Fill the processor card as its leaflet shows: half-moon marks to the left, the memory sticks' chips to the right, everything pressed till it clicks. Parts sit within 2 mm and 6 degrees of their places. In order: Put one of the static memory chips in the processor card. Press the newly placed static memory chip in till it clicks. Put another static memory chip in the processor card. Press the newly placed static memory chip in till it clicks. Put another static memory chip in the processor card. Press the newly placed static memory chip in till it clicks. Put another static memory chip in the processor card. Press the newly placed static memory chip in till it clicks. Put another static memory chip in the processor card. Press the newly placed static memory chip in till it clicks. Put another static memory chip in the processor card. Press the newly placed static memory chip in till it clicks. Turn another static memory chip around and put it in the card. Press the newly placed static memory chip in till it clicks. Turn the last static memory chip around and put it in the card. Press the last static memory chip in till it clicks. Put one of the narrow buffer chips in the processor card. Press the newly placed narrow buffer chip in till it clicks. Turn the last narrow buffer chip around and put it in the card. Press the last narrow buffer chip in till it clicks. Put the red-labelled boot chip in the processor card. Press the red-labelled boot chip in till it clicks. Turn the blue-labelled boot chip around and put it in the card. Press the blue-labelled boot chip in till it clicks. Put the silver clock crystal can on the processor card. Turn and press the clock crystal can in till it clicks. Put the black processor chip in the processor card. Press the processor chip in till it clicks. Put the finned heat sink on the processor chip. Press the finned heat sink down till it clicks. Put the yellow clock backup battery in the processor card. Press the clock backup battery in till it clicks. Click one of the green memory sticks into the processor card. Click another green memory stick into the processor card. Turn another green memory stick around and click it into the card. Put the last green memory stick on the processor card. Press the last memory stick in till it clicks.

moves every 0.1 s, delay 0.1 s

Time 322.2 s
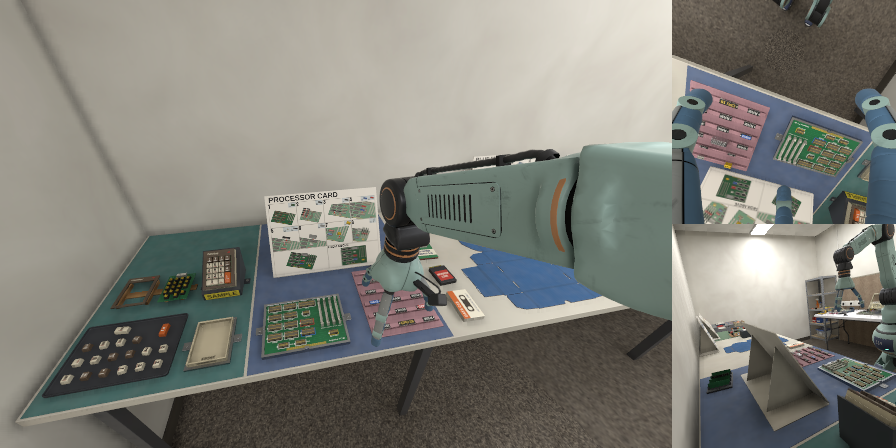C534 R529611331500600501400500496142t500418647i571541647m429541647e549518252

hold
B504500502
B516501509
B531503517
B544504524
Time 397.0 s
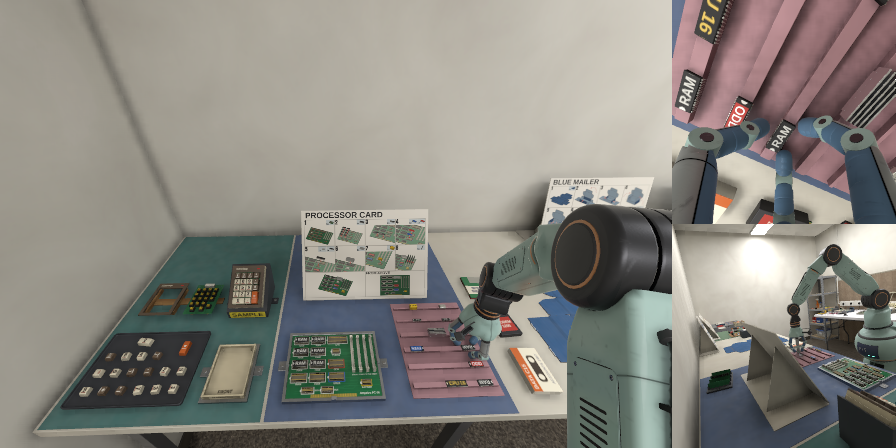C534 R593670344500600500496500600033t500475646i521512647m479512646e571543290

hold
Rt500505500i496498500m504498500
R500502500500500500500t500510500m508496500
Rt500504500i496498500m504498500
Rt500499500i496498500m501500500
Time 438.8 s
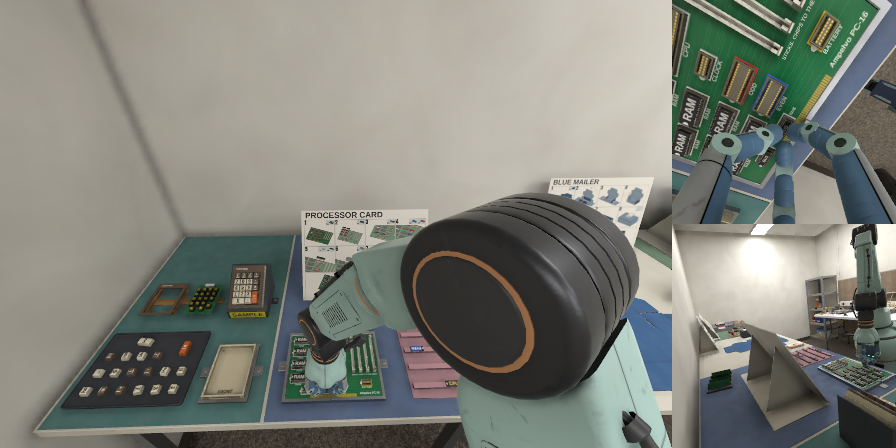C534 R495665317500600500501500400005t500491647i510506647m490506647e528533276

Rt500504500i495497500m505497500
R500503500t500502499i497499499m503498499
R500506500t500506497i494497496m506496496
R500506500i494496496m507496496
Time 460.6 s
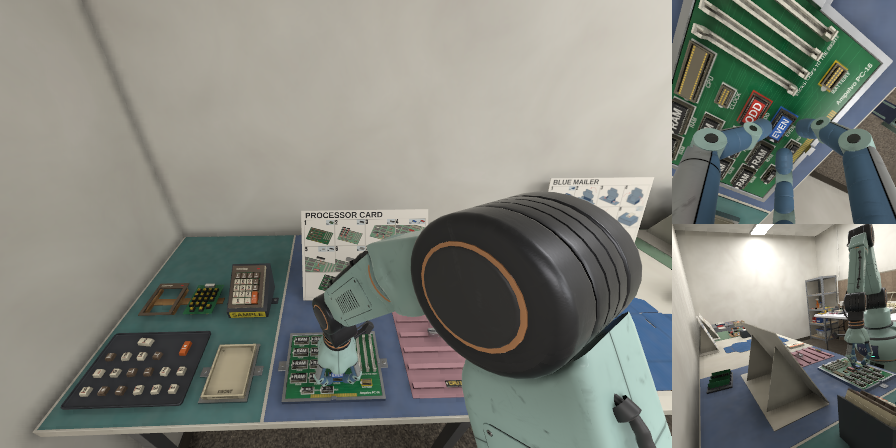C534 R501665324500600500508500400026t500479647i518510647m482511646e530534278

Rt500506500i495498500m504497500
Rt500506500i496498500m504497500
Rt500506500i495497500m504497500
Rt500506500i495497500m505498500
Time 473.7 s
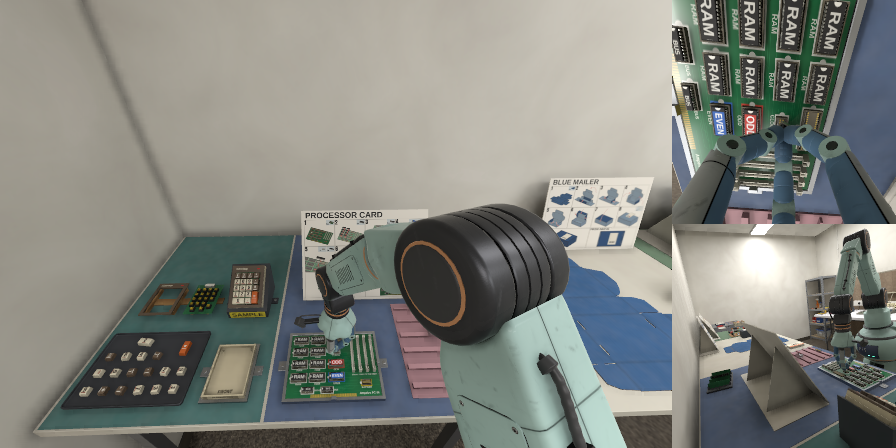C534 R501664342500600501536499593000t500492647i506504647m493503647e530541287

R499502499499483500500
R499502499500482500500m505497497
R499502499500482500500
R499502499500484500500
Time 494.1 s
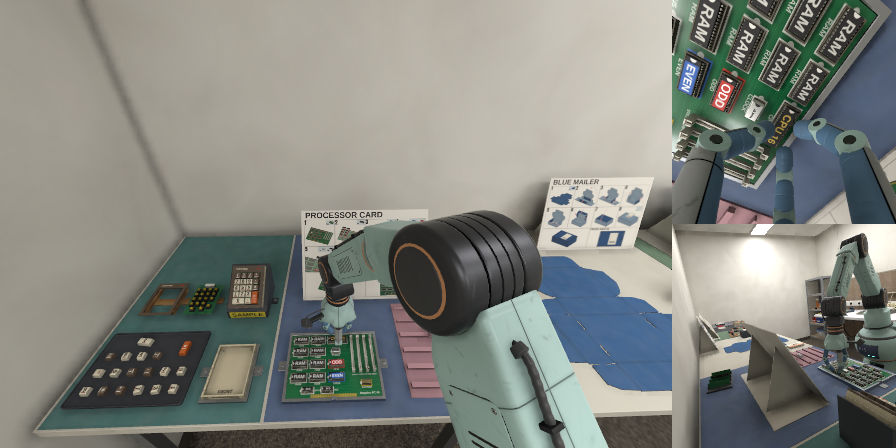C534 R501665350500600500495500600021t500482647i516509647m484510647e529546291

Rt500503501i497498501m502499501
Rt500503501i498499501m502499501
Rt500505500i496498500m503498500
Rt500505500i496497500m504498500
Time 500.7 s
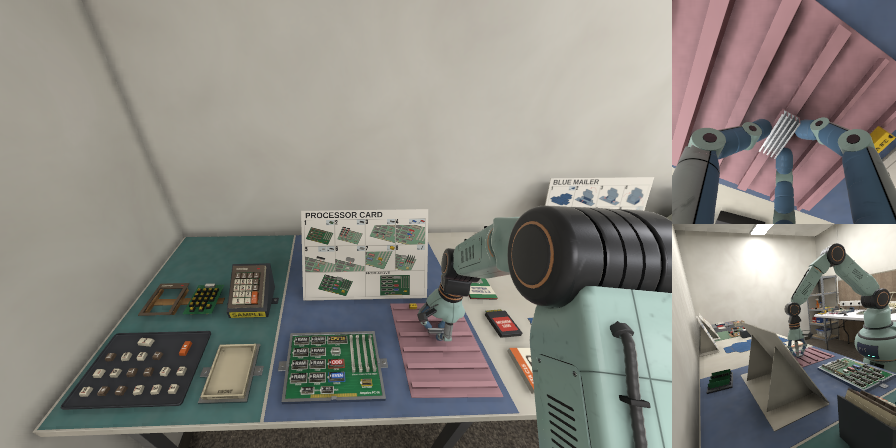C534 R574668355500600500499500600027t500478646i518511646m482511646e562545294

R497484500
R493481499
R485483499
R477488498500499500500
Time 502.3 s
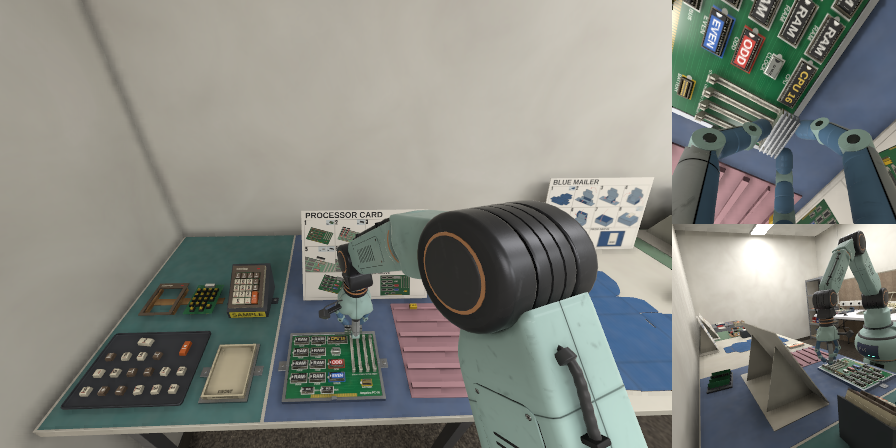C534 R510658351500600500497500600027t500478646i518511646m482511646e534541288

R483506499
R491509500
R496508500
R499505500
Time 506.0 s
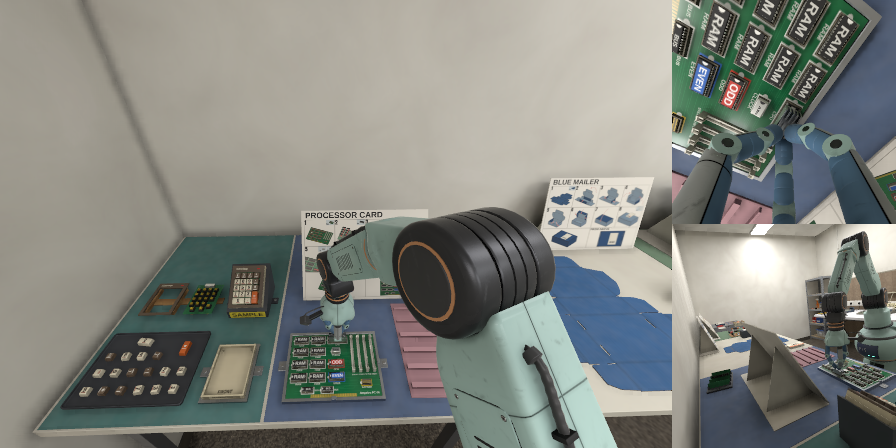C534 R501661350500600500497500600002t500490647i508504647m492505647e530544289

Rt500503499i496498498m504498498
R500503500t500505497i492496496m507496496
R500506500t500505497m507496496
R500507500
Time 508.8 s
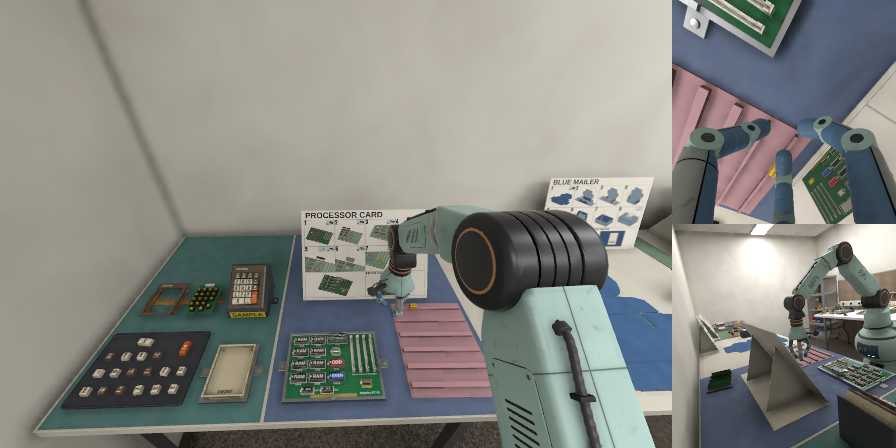C534 R546658369500600499497501600031t500476646i520512646m479512647e548548297

R537501516
R527501512
R517503508
R510505504
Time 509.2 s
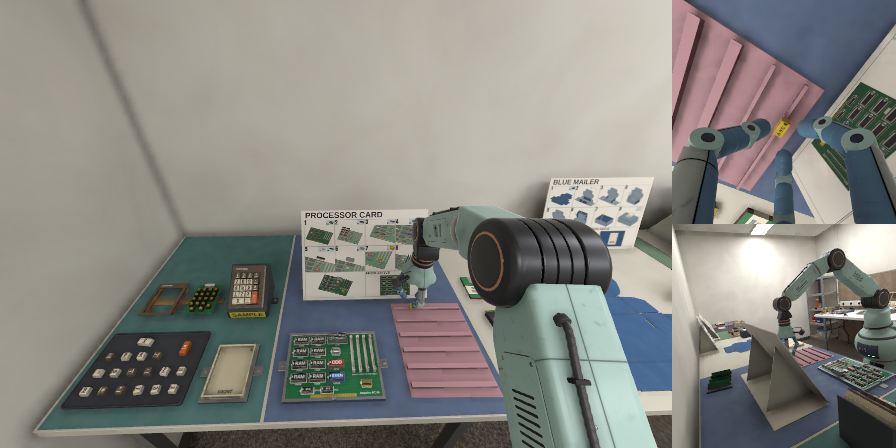C534 R561658376500600500497500600031t500476646i520512646m479512647e556553301

R504506502
R500505501
hold
R500501500
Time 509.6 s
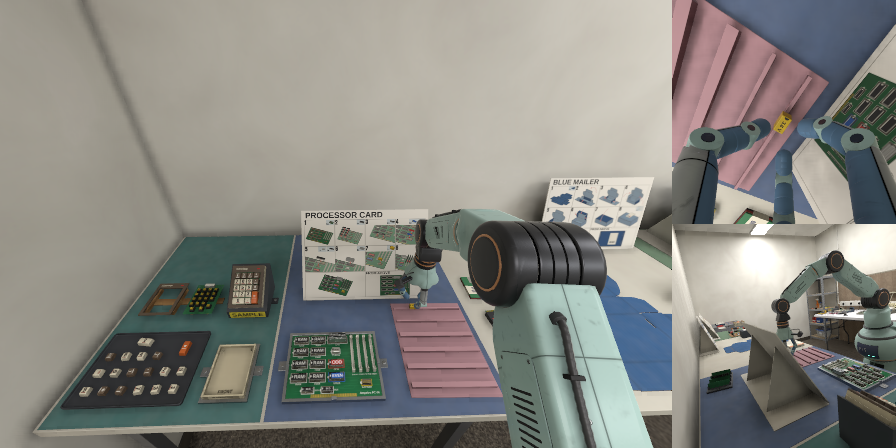C534 R562661377500600500497500600031t500476646i520512646m479512647e557555302

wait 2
R500505500500501500500
R500511501
R500514501
R500513501
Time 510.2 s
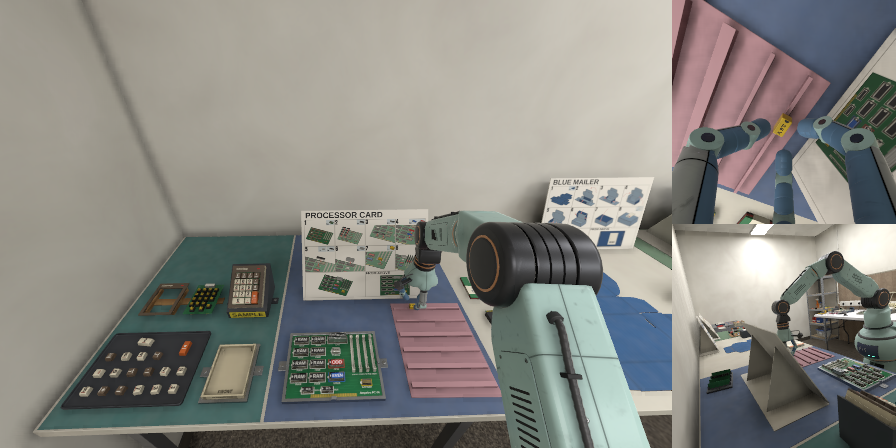C534 R563663377500600500498500600031t500476646i520512646m479512647e557556303

R500509501
R500506500
R500504500
hold
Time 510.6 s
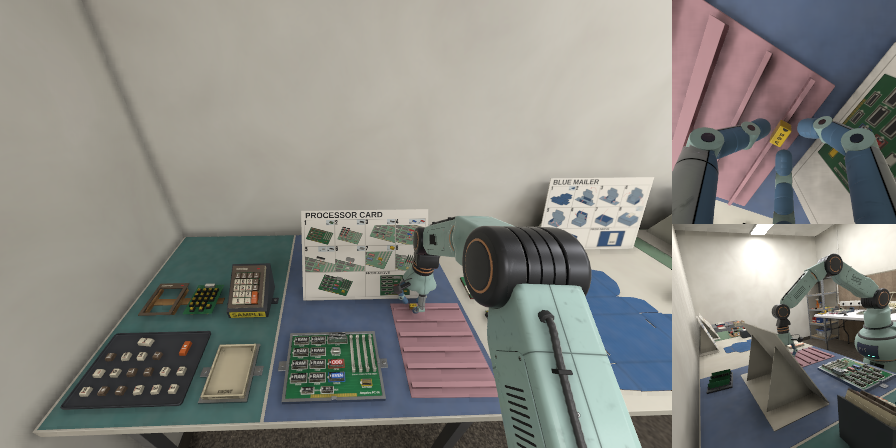C534 R563667378500600500498500600031t500476646i520512646m479512647e557558305

hold
Rt500505500i496497500m505497500
Rt500501500i499499500m502499500
Rt500501500i498499500m502499499
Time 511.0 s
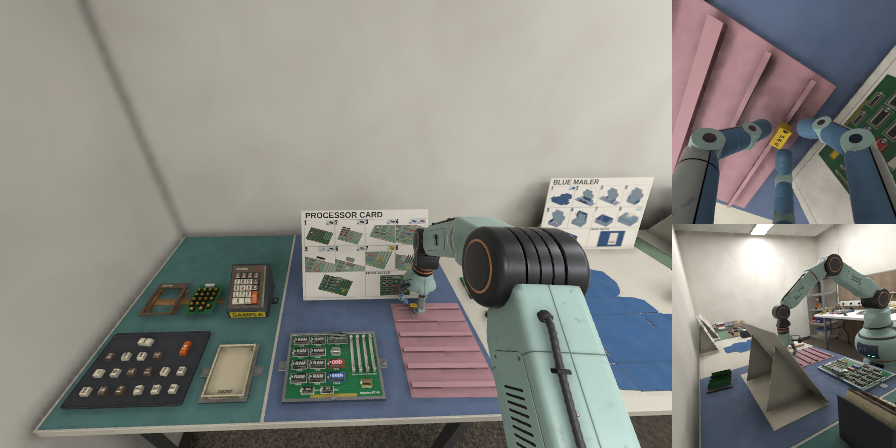C534 R563668378500600500498500600027t500479646i519511646m481511647e557558305

Rt500504500i496498500m504498500
Rt500504500
Rt500504500i496498500
Rt500504500i496498500m504498500
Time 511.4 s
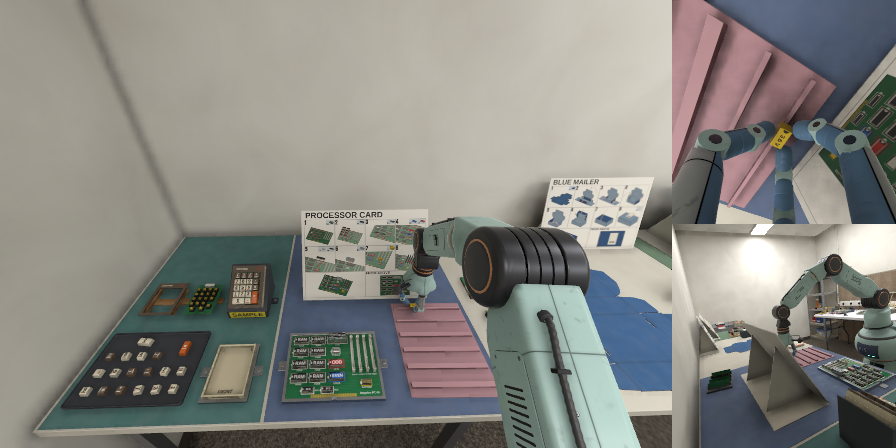C534 R563668378500600500498500600020t500482646i516509646m485509647e557558305

Rt500501500i499499499m502499499
Ri499499499
Rt500500499
Rt500501499
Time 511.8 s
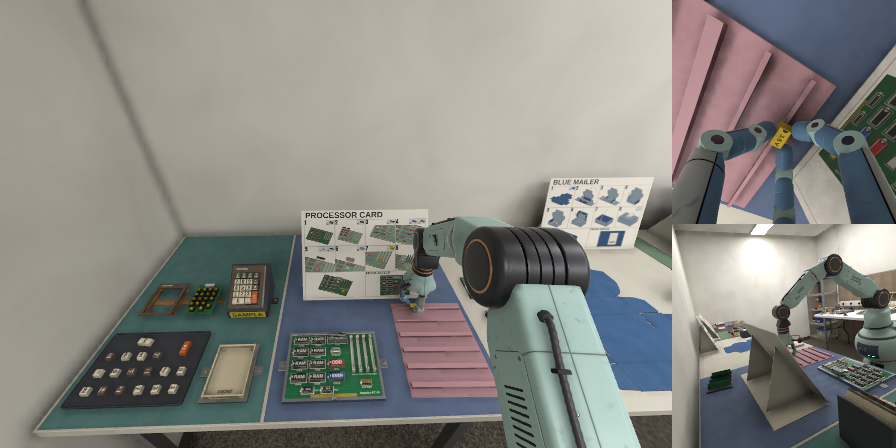C534 R563668378500600500498500600018t500482647i515509646m486508646e557558305

Rm500499500
Ri500499500
R500499500
R500495500t500502499m501499499
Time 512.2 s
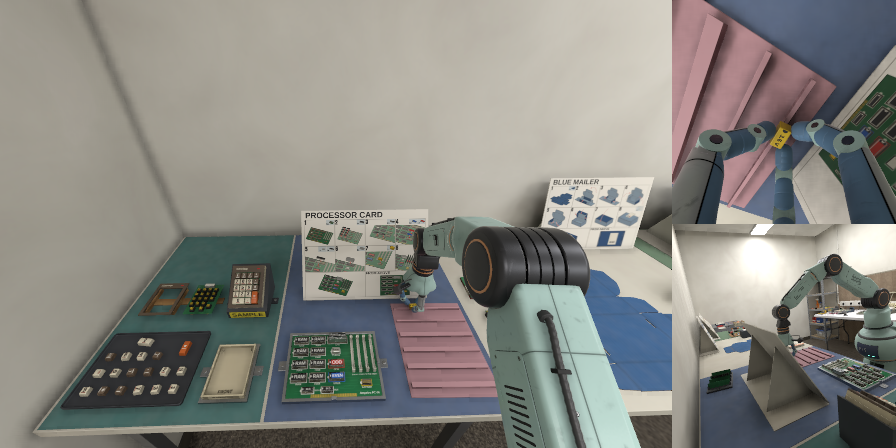C534 R563668378500600500498500600018t500482646i515509646m486508647e557558305

R499490500
R498484498i499499499
R496480494
R492483489
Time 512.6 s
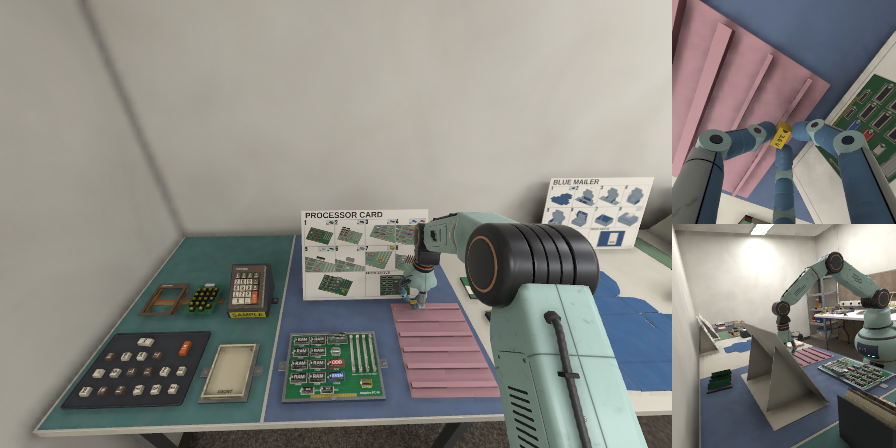C535 R562662377500600500498500600018t500482646i515508646m486508646e557556303

R487489483
R480495475
R475498467499501500500
R470499461
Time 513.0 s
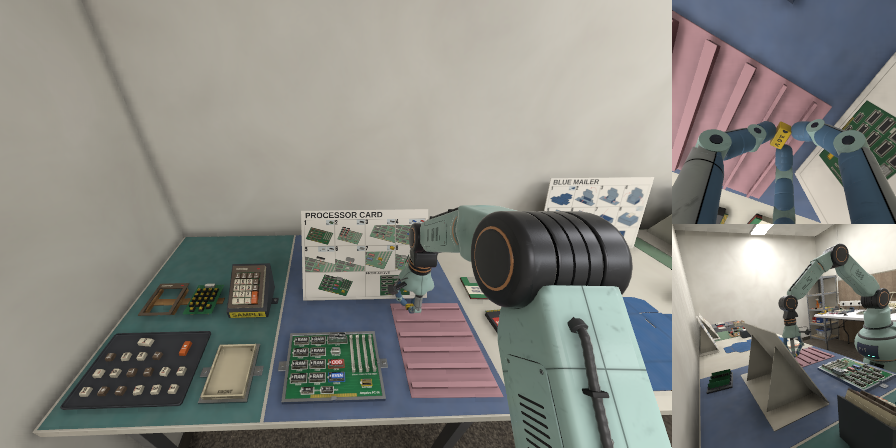C535 R555658368500600500498500600018t500482646i515508646m486508646e554548297

R467500457
R465500455
R465499455
R466499455
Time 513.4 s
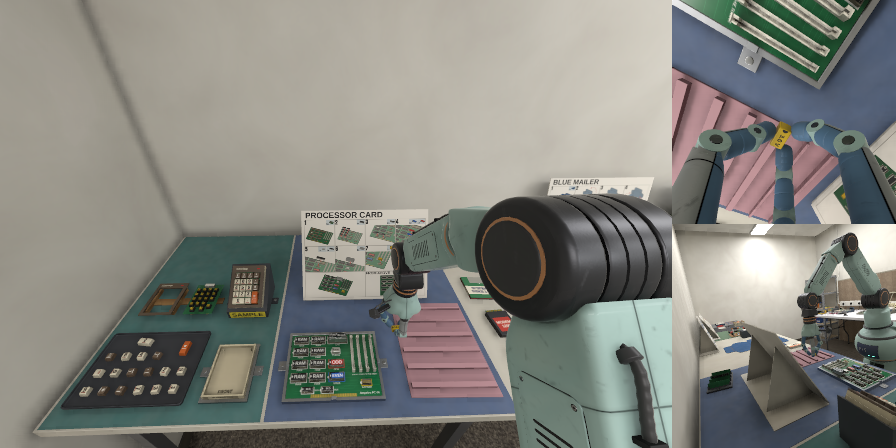C534 R540658349500600500498500600018t500482646i515508646m486508646e548538287

R467500456
R469500460
R473500465
R478503472
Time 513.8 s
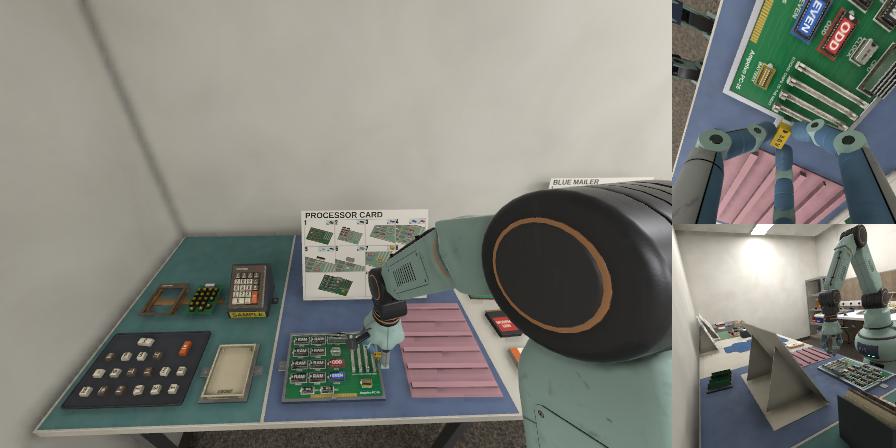C534 R526658331500600500498500600018t500482646i515508646m486508646e543531277

R484507480
R490509488
R495510493
R498508497
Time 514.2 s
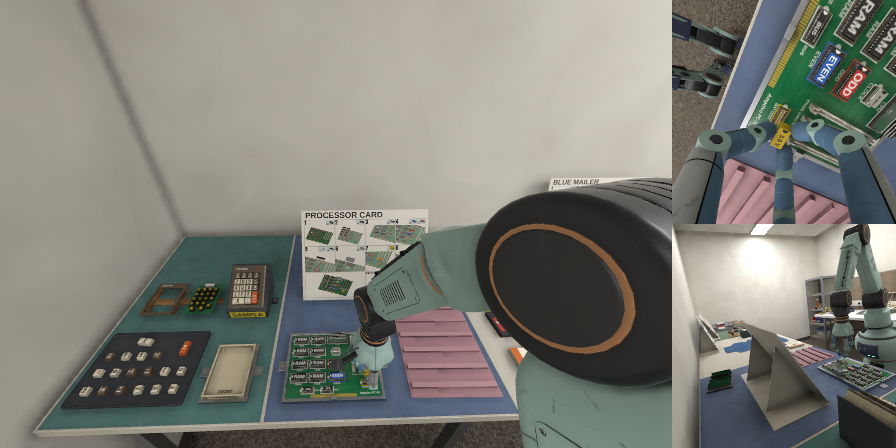C534 R520661323500600500498500600018t500482646i515508646m486508646e540529275

R500505499
R500503500500501500500
hold
hold
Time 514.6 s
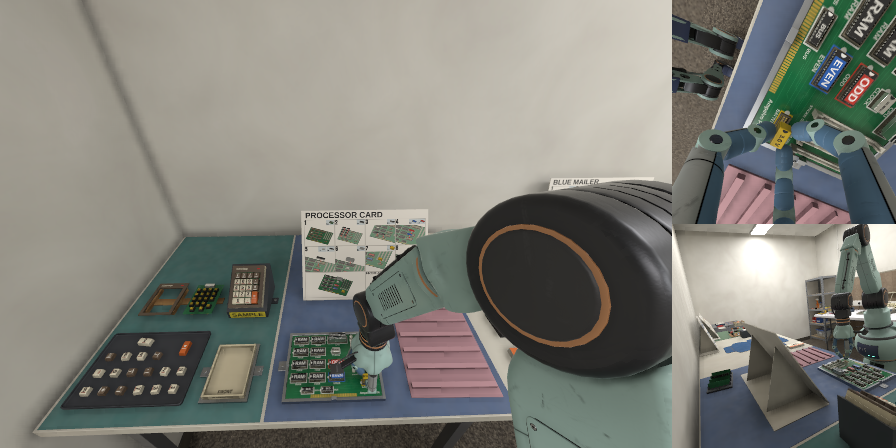C534 R520664322500600500499500600018t500482646i515508646m486508646e539530276

hold
R500502500
R499504500500499500500
R499505500
R500505500
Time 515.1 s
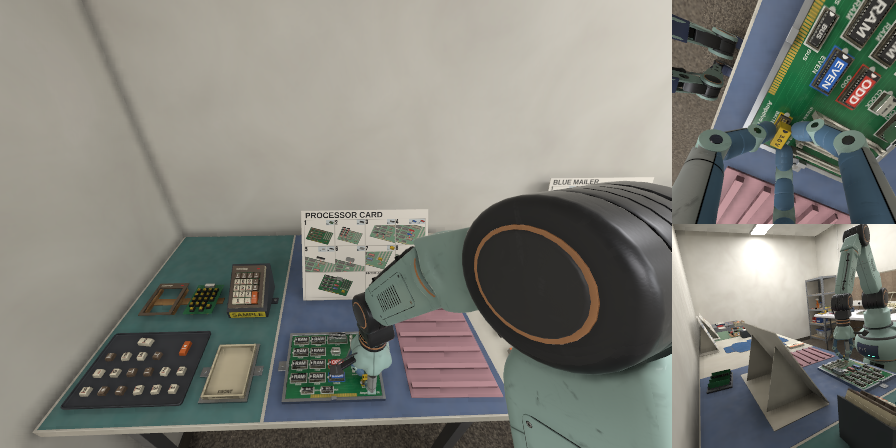C534 R519665322500600500498500600018t500482646i515508646m486508646e539531277

R500505500
R500504500m500499500
Rt500501500
Rt500499500i501501500m499501500
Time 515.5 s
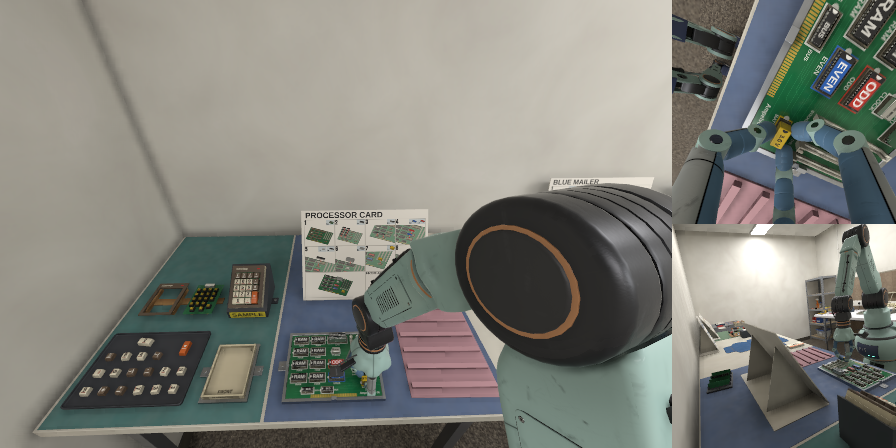C534 R519667322500600500498500600018t500482646i515508646m486508646e539532278

Rt500497500i503502500m498501500
Rm498501500
Ri502501500m498501500
R500499500m498501500
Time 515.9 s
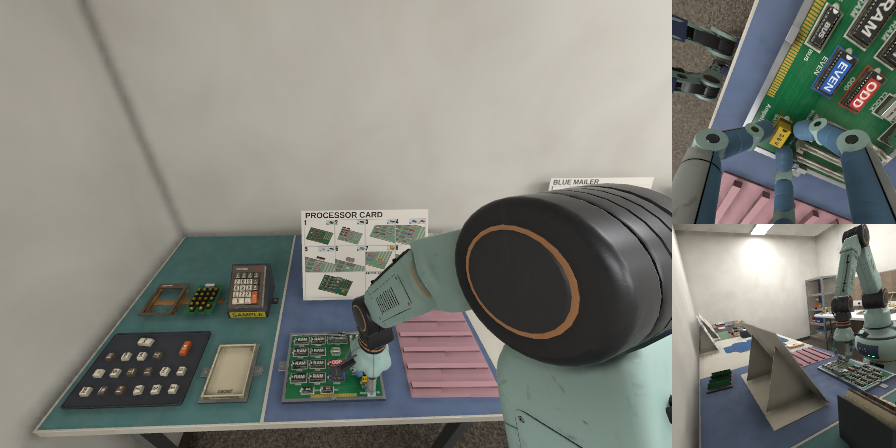C534 R519667322500600500498500600023t500480646i517510646m484509646e539532278

R500492500t500499500i501500500m498501500
R500486500i501500500
R500489500i501500501
hold
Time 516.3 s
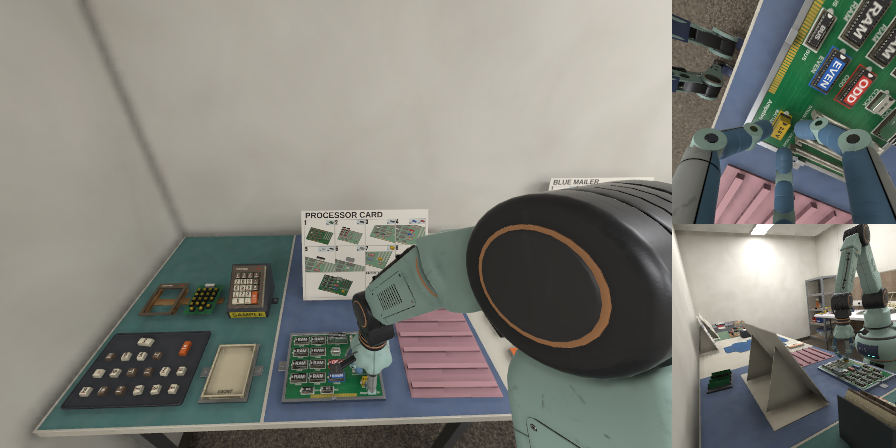C534 R519663323500600500498500600026t500479646i518510646m482510646e539530276

hold
hold
R500500499t500510500i495498500m508495500
R500500498t500504500m504498500
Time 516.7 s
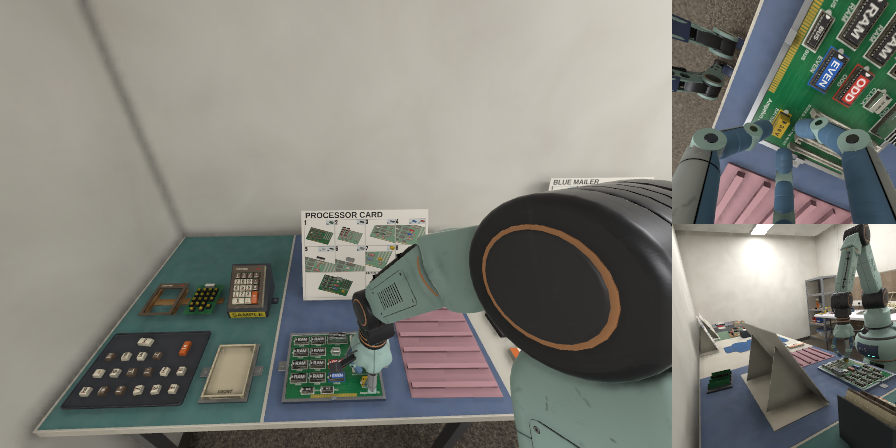C534 R519662322500600500498500600026t500479646i518510647m482510646e540530275

Rt500505500i495497500m504498500
Rt500504500i495497500m504498500
Ri495497500
Rt500505500i495497500m504497500
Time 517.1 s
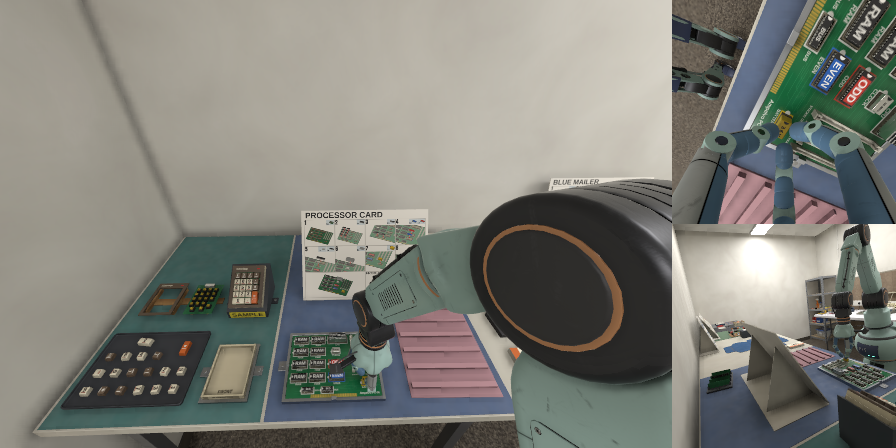C534 R519662322500600500498500600011t500487646i512507647m488507647e540530275

Rt500505500i495497500m504497500
Rt500505500i495497500m504497500
Rt500505500i495497499m505497500
R500501500t500501500i498499499m502499499
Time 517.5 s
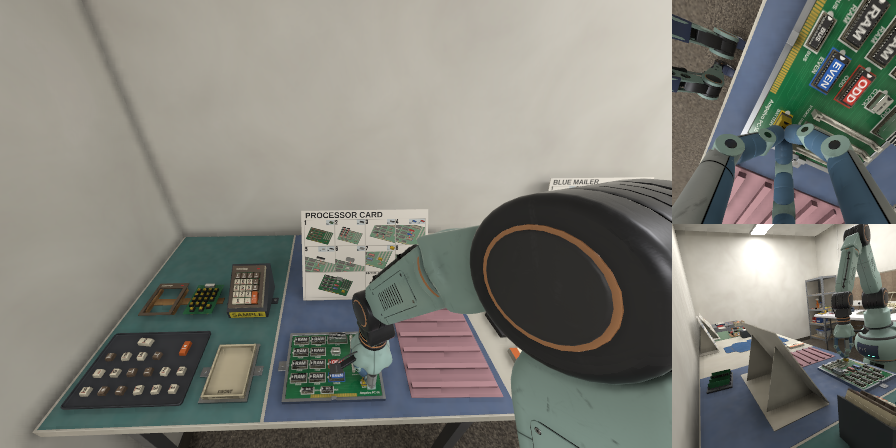C534 R519662322500600500498500600001t500492647i507504648m492504647e540530275

R500503500t500504498i493496497m506497497
R500505500t500505497i493496496
R500506500t500505498m506497497
R500507499
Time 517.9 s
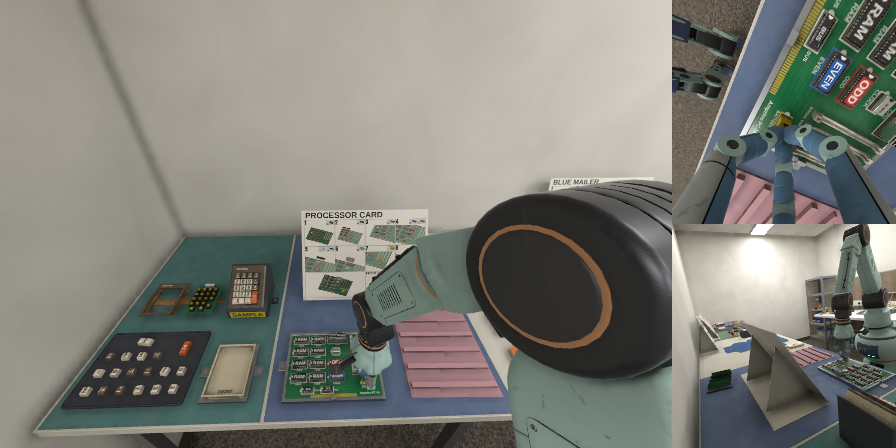C534 R519663322500600500498500600000t500493647i506504647m493504647e539530276

R500509499t500506497i492495496m508496496
R500510499t500510495i487492492m513493492
R500511499t500512493i484491490m515491490
R500512499t500512494m515492491
Ri485491491
R501512499
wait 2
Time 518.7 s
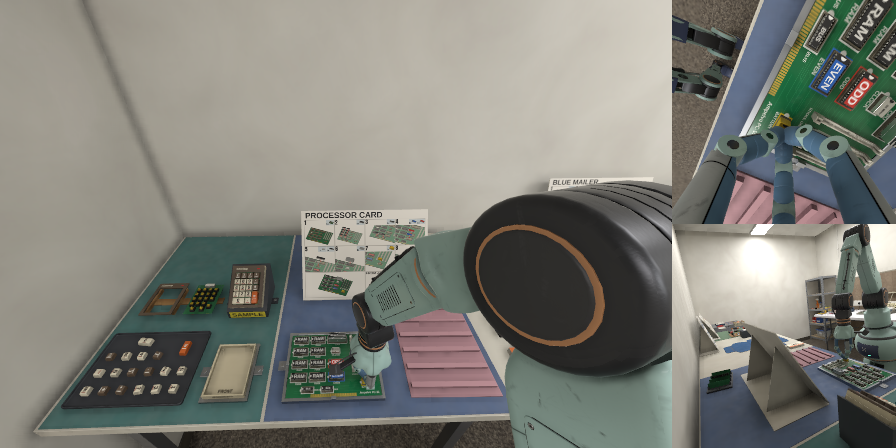C534 R519664323499600500498500600000t500494646i505504646m494503646e539531277

R501509500
R501505500t500511494
R503496502500498499500t500505496i491494494m509495494
R506485505501496499500t500495499i502501498m498501498
R510472512501492500500t500488500i510505500m491506500
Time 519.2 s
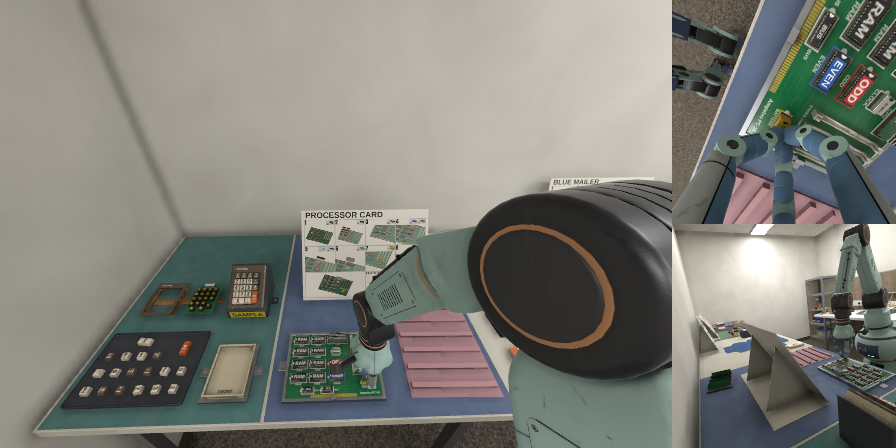C535 R520662323500600500496500600000t500493646i506503647m494503646e540530275

R515463518501487500500i510506501m490506501
R520460524502482500500i508505501
R525459529503479500500
R528458533503477499500i502501500
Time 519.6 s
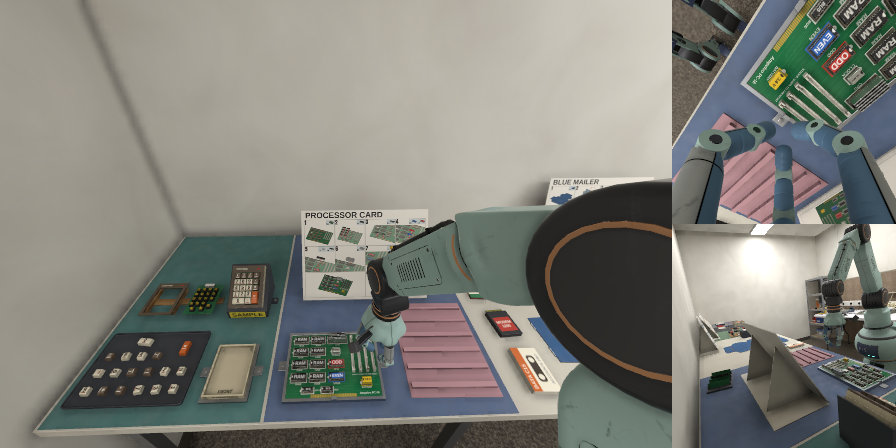C534 R527646332500600503474497597020t500482646i515509647m484509647e544526269

R528460534503477499500
R528461534503476499500
R529461534503476498500
R529461534504476497500
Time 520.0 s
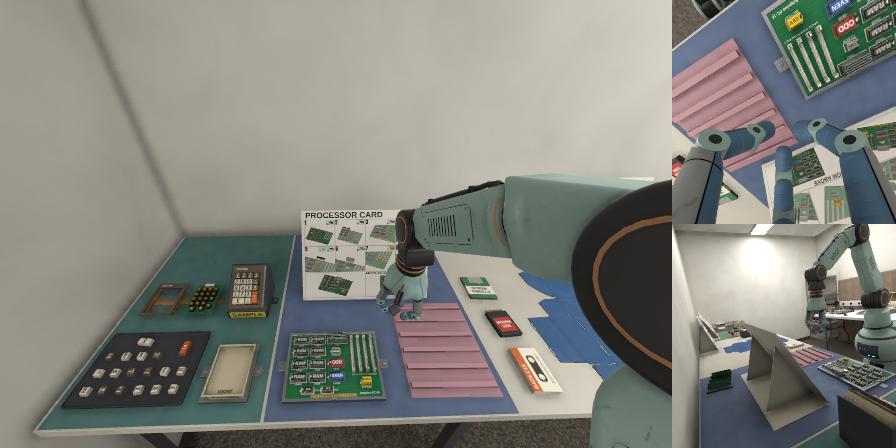C534 R540628346499600507442494581022t500481646i516509647m483509647e549524266

R529461534504476497500
R529461534503476498500
R528462534503476498500
R526466530504478497500
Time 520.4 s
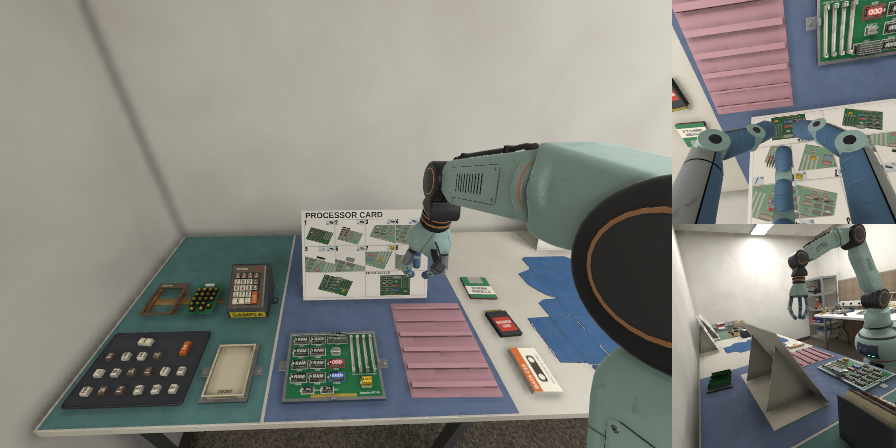C534 R553610361499599511417493555022t500481646i516509647m483509647e552526270

R523469527503480497500
R518476521502485497500
R513483516502489498500
R508489510502493499500
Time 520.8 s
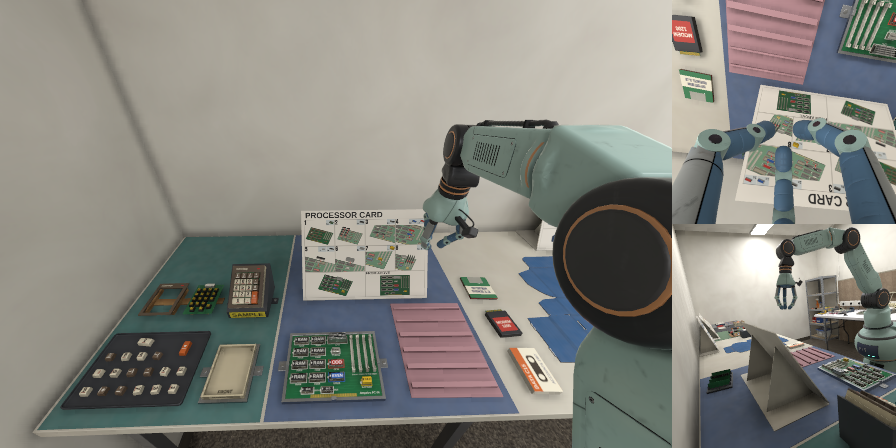C535 R562598372500599515405495531022t500481646i516509647m483509647e555529276

R505493506501496499500
hold
hold
R500500500
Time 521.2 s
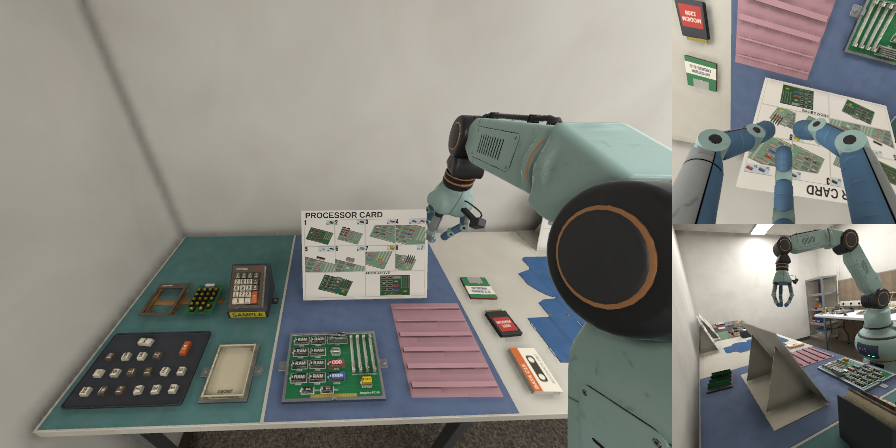C534 R564595374500599516403496526022t500481646i516509647m483509647e556531278

hold
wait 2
R500499500e500506500
Re500511500
Re500515500
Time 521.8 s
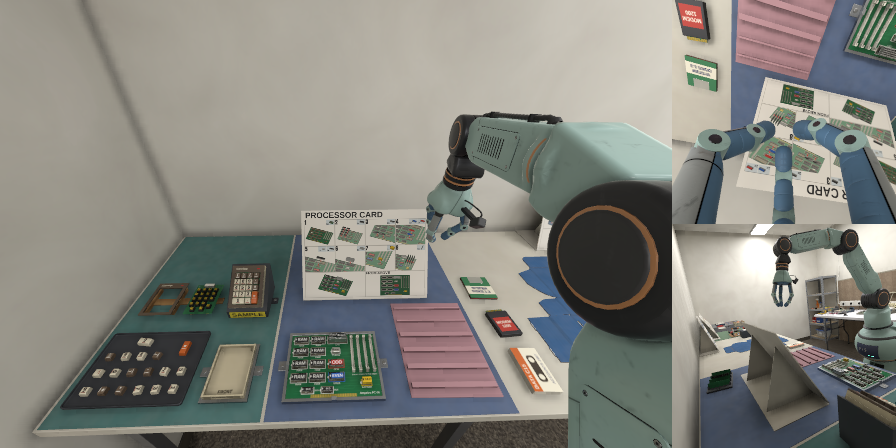C535 R564594374500599516403496526022t500481646i516509647m483509647e556531278

Re500516500
Re500519501
R500500501e500521501
Re500521502
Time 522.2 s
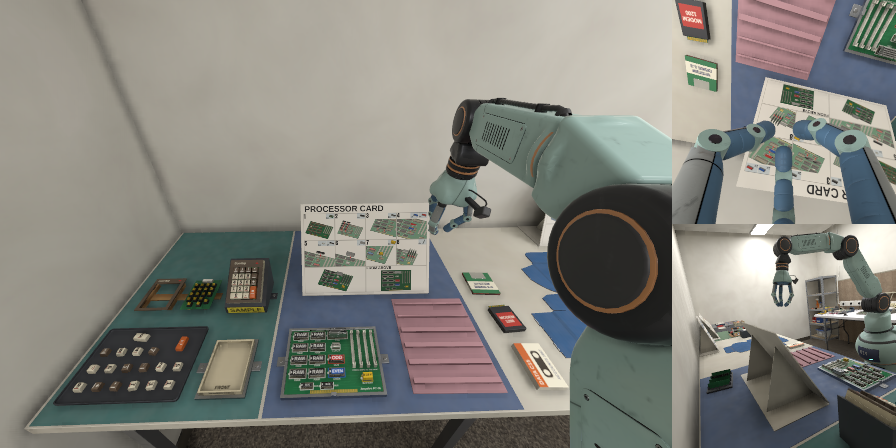C534 R564588374500599516404496526022t500481646i516509647m483509647e556531277

Re500521502
Re500521503
Re500521503
Re500519504
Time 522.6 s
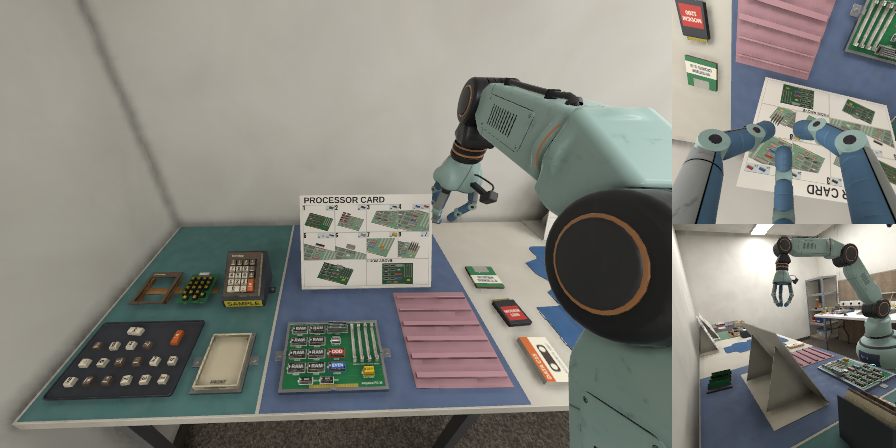C534 R564580373500599516404496526022t500481646i516509647m483509647e556532278

Re500516503
R500501501e500513503
Re500509502
hold
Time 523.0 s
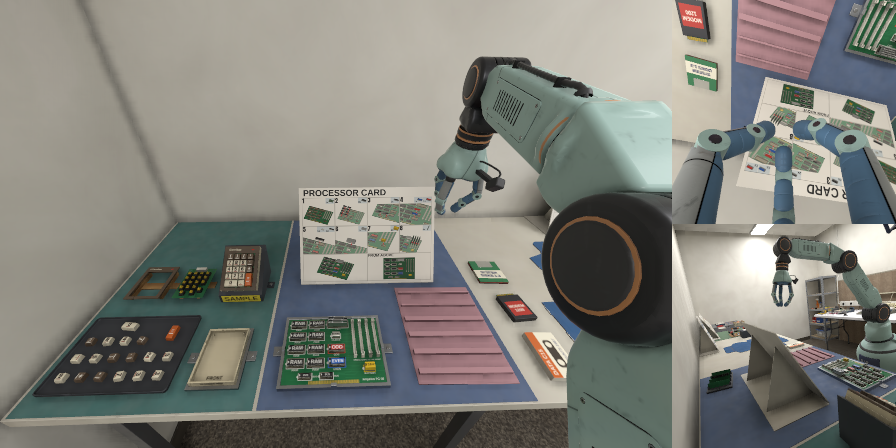C534 R564573372500599516404496526022t500481646i516509647m483509647e557533279

hold
hold
B503501500
B512504500
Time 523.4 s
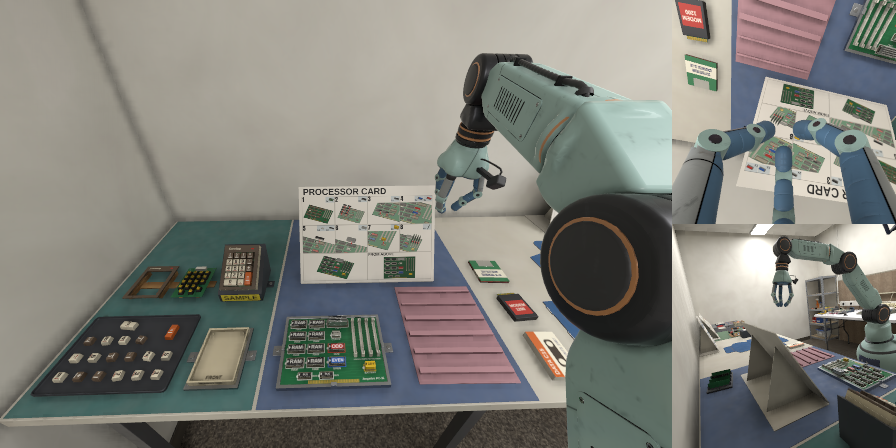C534 R564573372500599516404496526022t500481646i516509647m483509647e557534279

B524508500
B536512501
B546515501
B552517501
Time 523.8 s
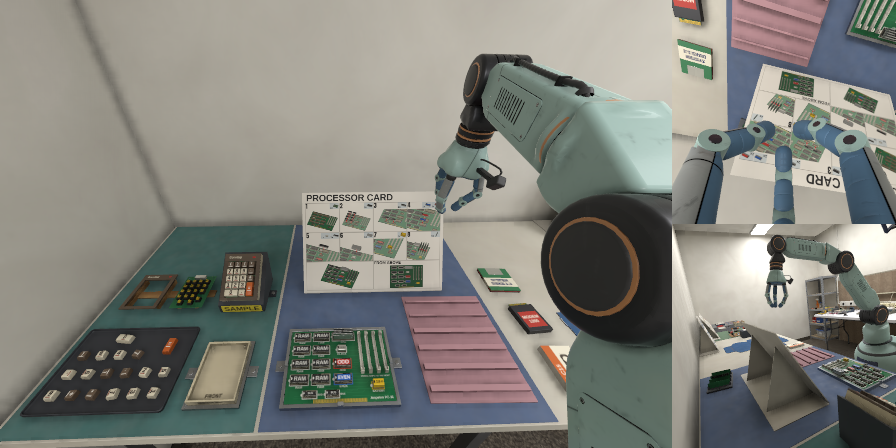C534 R564573372500599516404496526022t500481646i516509647m483509647e557534277

B557519501
B559520501
R499501501 B559520501
B556518501
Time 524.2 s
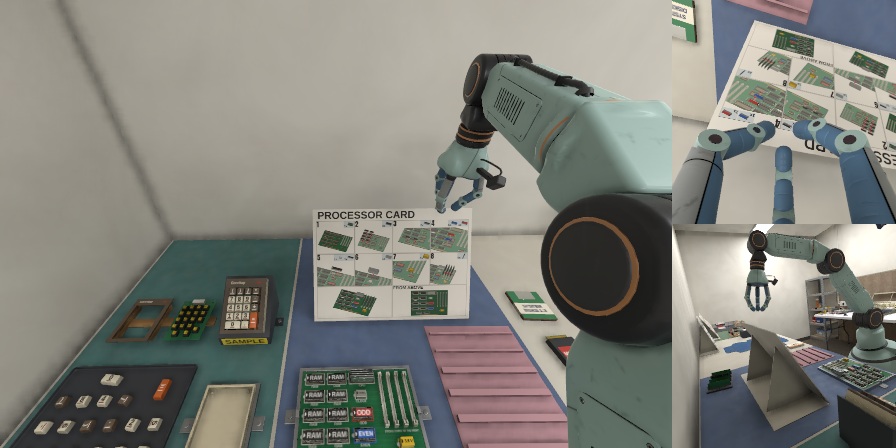C535 R564573372500599516404496526022t500481646i516509647m483509647e558533275

B552517501
B544514501
B534511501
B523508500
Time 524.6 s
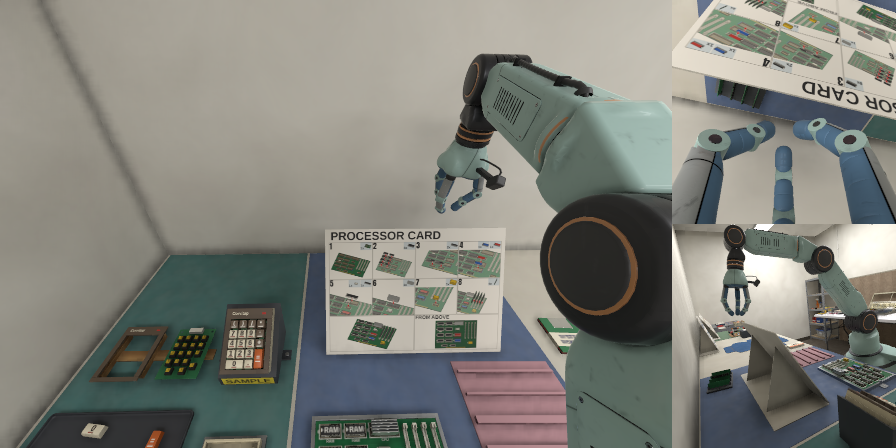C535 R564573372500599516404496526022t500481646i516509647m483509647e558533276

B512504500
hold
hold
hold
